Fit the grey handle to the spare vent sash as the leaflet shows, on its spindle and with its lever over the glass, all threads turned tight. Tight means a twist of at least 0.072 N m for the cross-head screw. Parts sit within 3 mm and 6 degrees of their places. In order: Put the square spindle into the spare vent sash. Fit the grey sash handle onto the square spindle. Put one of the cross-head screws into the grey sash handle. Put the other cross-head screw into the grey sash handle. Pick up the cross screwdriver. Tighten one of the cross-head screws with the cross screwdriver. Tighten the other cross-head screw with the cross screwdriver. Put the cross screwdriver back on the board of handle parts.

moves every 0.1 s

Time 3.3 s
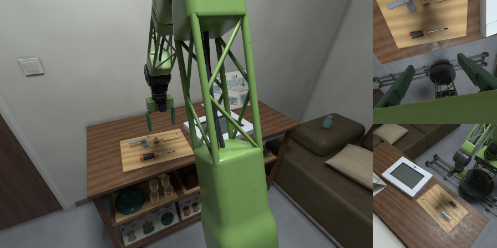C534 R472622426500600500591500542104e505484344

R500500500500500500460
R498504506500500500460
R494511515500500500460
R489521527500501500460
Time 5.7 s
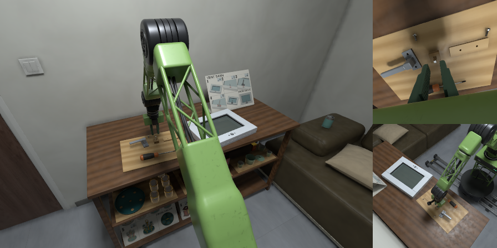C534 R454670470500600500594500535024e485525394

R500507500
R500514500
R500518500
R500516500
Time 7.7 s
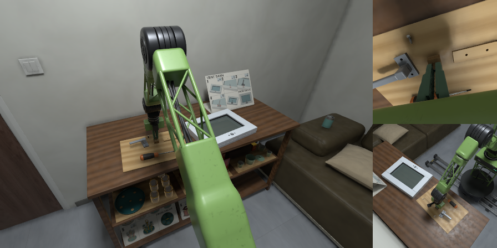C534 R454679470500600500594500535006e483530398

R500483500
R510476501501498500500
R526476504500495500500
R541482507500492500500
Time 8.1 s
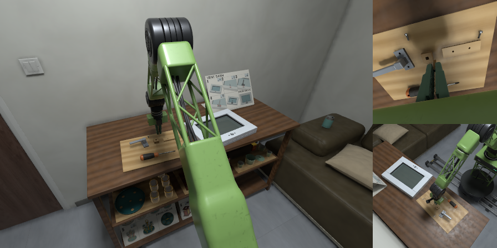C534 R461669471500600500592500540006e488524395

R549490508500489500500
R553495508500487500500
R555497509500486500500
R554499509500486499500
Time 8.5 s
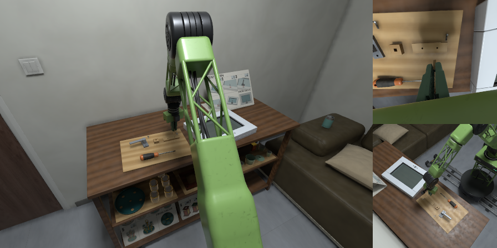C534 R485667475499600500582500558006e502521396

R553501508500486499500
R549500507500488499500
R543499507500491500500
R534500506500493500500
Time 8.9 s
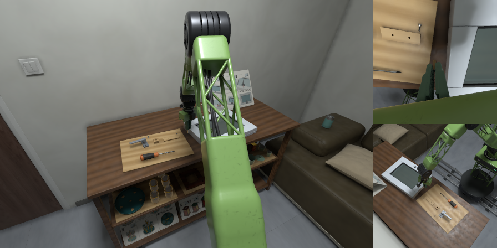C534 R506667478499600500571500571006e515520399

R527501504500496499500
R518500503500498499500
R507500501
R501500500
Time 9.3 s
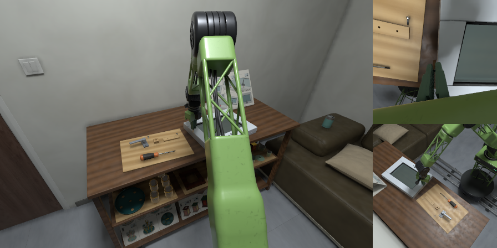C534 R512667479500600500569500573006e520521399

hold
hold
B500500495
B500500482
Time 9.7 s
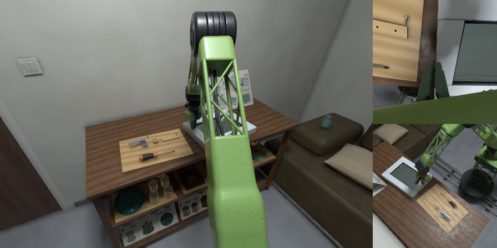C534 R512667479501600500569499573006e519521399

B500500465
B500500450
B500500442
B500500440
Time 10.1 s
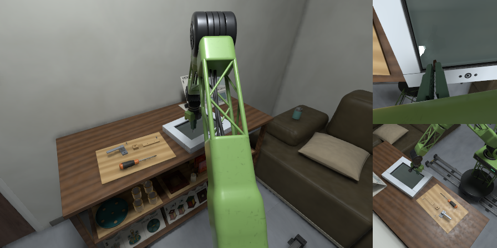C534 R512667479500600500569500573006e517521399

B500500446
B500500458
B500500475
hold
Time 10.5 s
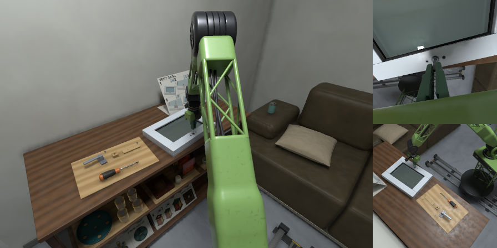C534 R512667479500600500569500573006e520521399

hold
B500500500
hold
hold
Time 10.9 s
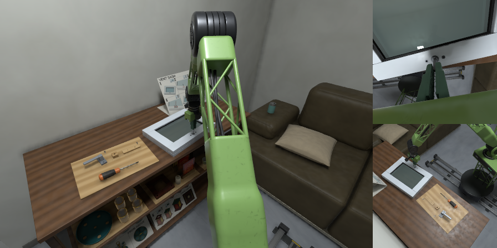C534 R512667479500600500569500573006e520521399

hold
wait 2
R500502500
R501504500
R501505500
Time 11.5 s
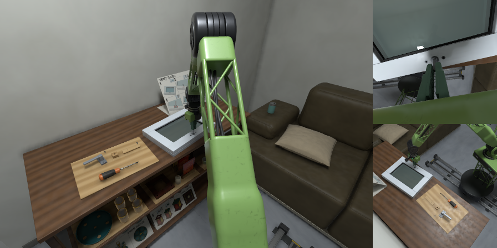C534 R512668479500600500569500573006e520521400

R500505500
R500505500
R500505500
R500505500
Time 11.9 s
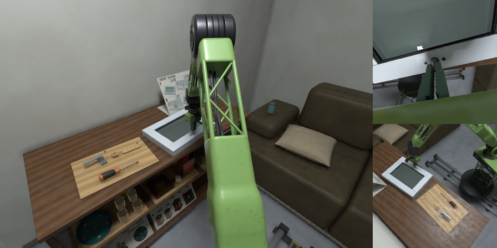C534 R512670479500600500569500573006e520522401

R500505500
R500505500
R500505500
R500506500
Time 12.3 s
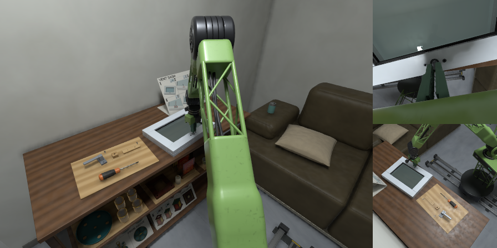C534 R512673479500600500569500573006e520523402

R500506500
R500505500
R500505500
R500505500
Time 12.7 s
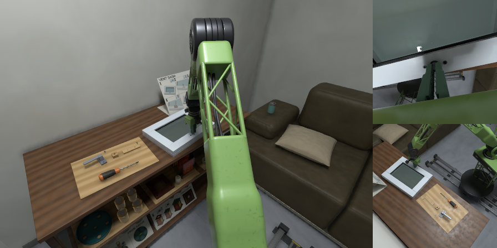C534 R512675479500600500569500573006e520525403

R500505500
hold
R500500500
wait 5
R500500500500500500528
R500500501
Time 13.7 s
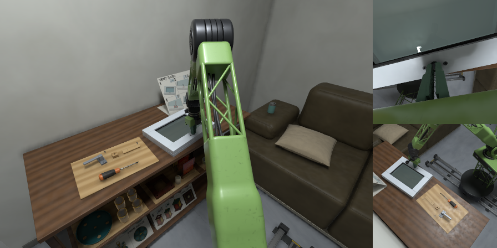C534 R512676479500600500569500573006e520525404

hold
hold
hold
hold
hold
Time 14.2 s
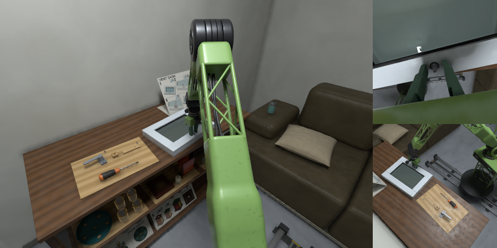C534 R512676480500600500569500573034e520526404

R500492499
R499480499
R487474495500496500500
R468476488500492500500
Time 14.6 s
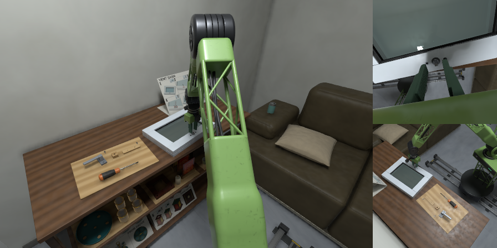C534 R510669479500600500567500574034e518521400

R454480482500488500500
R449486479500485500500
R446492479499483500500
R445495478499482500500
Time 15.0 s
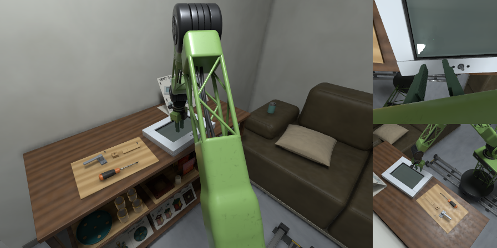C534 R488662470500600500549500587034e506515392

R445496479500481501500
R445497479500480501500
R446498478500478500500
R446499478500478500500
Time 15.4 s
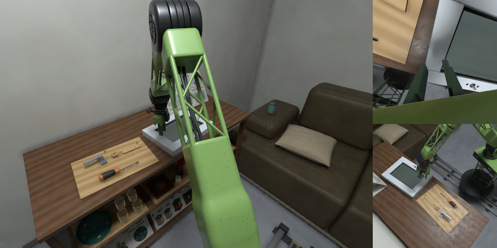C534 R463661460500600500520500598034e491514385

R445499478500478500500
R445500479499477500500
R445500478499477501500
R446501479500478501500
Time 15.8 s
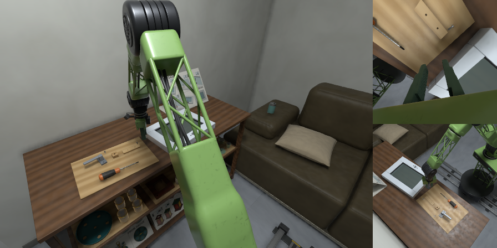C534 R439661450500600500485500599034e477514380

R445501479500478500500
R445501479500479500500
R445502478500480501500
R445502478500481501500
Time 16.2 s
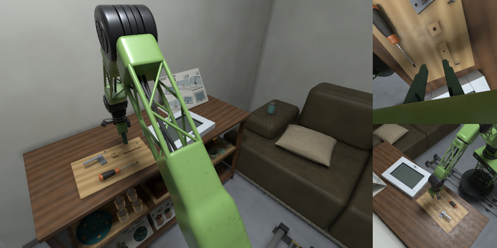C534 R414661441500600500453500588034e462517374

R446504479500484500500
R449504480500486500500
R455506482500488501500
R463508485500491501500
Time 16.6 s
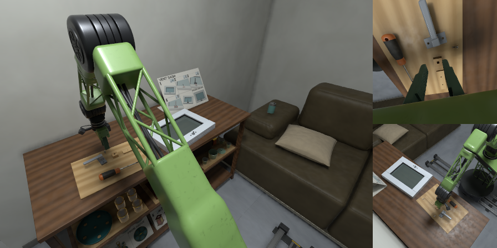C534 R392663432500600500435500576034e449521369

R475511490500495500500
R487514495500497500500
R496512499
R499506500
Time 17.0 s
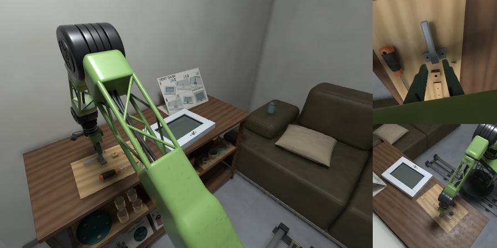C534 R385669429500600500430500572034e443526368

hold
hold
hold
hold
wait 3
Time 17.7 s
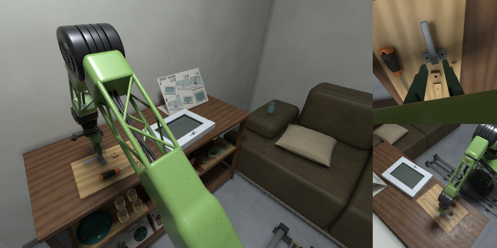C534 R385669429500600500430500572034e443526369

R500508500
R500517500
R500522500
R500520500
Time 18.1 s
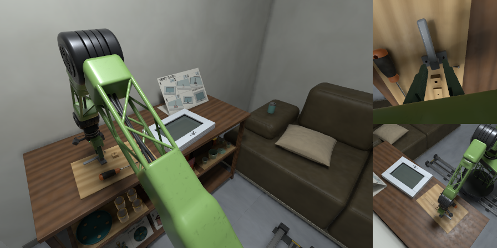C534 R385676429500600500430500572034e441529371

R500516500
R500511500
R500505500
R500502500
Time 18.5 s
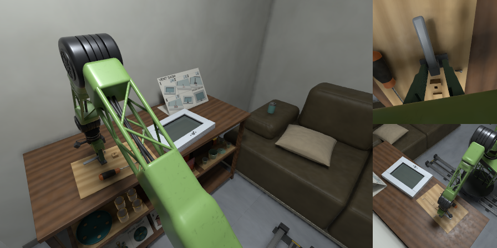C534 R385680429500600500430500572034e439532372

hold
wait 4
R500501500500500500466
hold
R500500500
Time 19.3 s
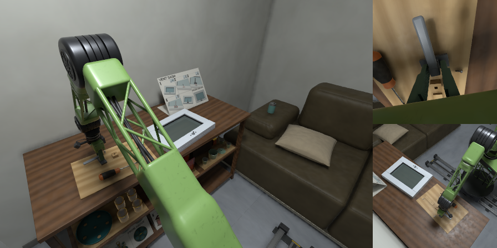C534 R385680429500600500430500572020e439532372

hold
hold
hold
R500493500
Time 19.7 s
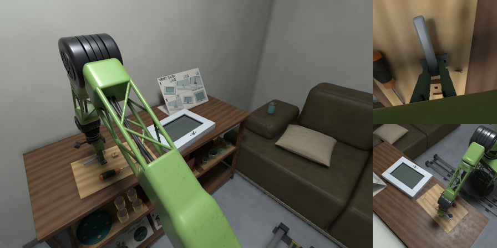C534 R385680429500600500430500572020e439532372

R501482500500501500500
R507470502500504500500
R517462507500507500500
R529462512500511500500
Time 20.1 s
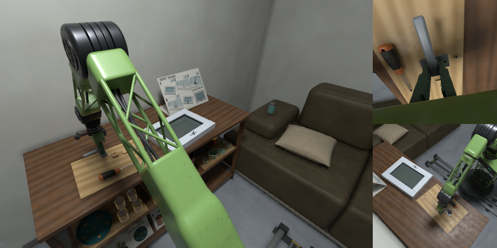C534 R390666431500600501436500577020e445525369

R540468516499513500500
R546477518499514500500
R549483519500516500500
R551487520500518500500
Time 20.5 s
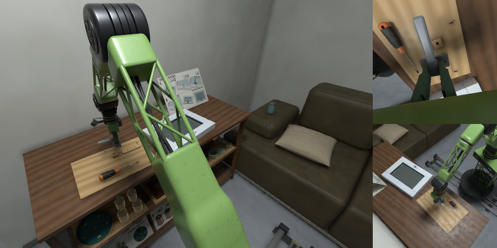C534 R411657439500600500457500590020e460516371

R552490521500518500500
R552493521500519499500
R553495520500520499500
R553497521500520500500
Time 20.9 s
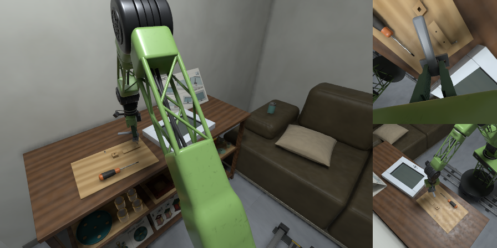C534 R434654449500600500485500599020e474512375

R553497521500521500500
R552498520500521500500
R552500520500520499500
R552500521500520499500
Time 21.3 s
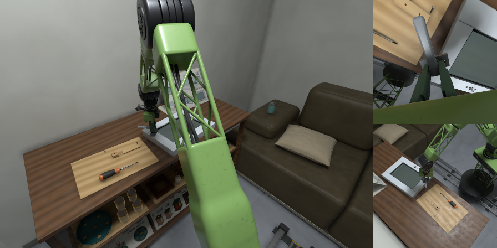C534 R458654458500600500517500599020e488510380

R552500521500520500500
R553500521500519500500
R553501521500519500500
R552502521500518499500
